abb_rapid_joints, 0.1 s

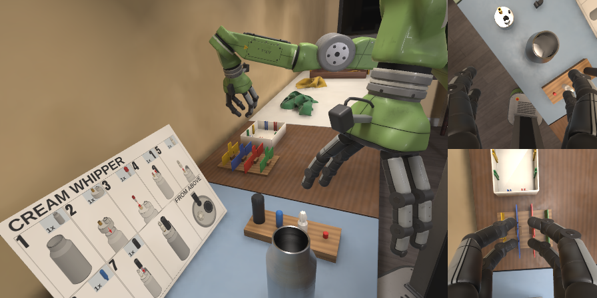R joints 27 15 70 22 97 151 -47, 480 -488 205, -26 -22 -94, -65 76 1, 16, tips 18 -16 146, 18 16 147, -18 15 147, -18 -16 147. L joints -10 4 60 69 100 165 -152, 571 124 258, 26 3 -97, 10 -99 0, 126, tips 18 74 147, 18 -74 147, -18 -74 147, -18 74 147. Torso joints 804. Base. Camera 807 344 506, -24 -86 -45, -94 32 -11
T_ROB_R: MoveAbsJ [26.7,14.9,70.5,21.8,97.4,150.8,-46.9], vmax, fine, tool0;
T_ROB_R: g_MoveTo 15.7;
T_ROB_R: Set_thumb [18.4,-16.2,146.4];
T_ROB_R: Set_index [18.4,15.5,146.8];
T_ROB_R: Set_middle [-18.4,15.5,146.8];
T_ROB_R: Set_ring [-18.4,-15.9,146.8];
T_ROB_L: MoveAbsJ [-10.3,4.3,59.5,69.3,100.2,164.9,-151.8], vmax, fine, tool0;
T_ROB_L: g_MoveTo 126.1;
T_ROB_L: Set_thumb [18.4,74.0,146.6];
T_ROB_L: Set_index [18.4,-74.1,146.5];
T_ROB_L: Set_middle [-18.4,-74.1,146.5];
T_ROB_L: Set_ring [-18.4,74.1,146.5];
Set_torso [803.5];
Set_base [0.0,0.0,0.0];

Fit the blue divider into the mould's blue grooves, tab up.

T_ROB_R: MoveAbsJ [26.8,14.3,71.2,21.9,97.3,150.9,-47.1], vmax, fine, tool0;
T_ROB_R: g_MoveTo 15.9;
T_ROB_R: Set_thumb [18.4,-15.9,147.1];
T_ROB_R: Set_index [18.4,15.9,146.9];
T_ROB_R: Set_middle [-18.4,15.8,146.9];
T_ROB_R: Set_ring [-18.4,-15.7,146.9];
T_ROB_L: MoveAbsJ [-10.3,3.8,60.1,69.3,100.0,165.1,-152.0], vmax, fine, tool0;
Set_base [7.8,-11.9,2.0];
